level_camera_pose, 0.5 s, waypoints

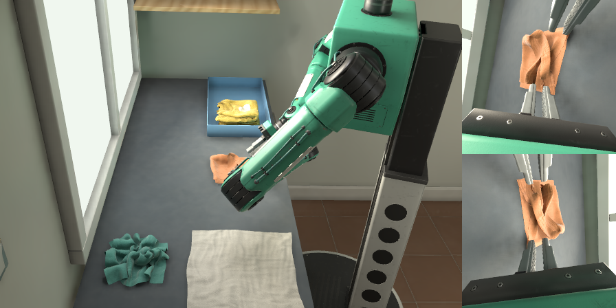R 110 963 1465, -77 58 -26, -58 -81 -9, 12. L 110 956 1350, -79 57 22, 60 80 9, 12. Base. Camera 1782, 2 55 83, 100 -3 0
R528741616423558474442419491012 L528739588421557522560580509012 B500500500

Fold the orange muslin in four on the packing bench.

R526736616429565474434425492000 L526736588427565521568573508000
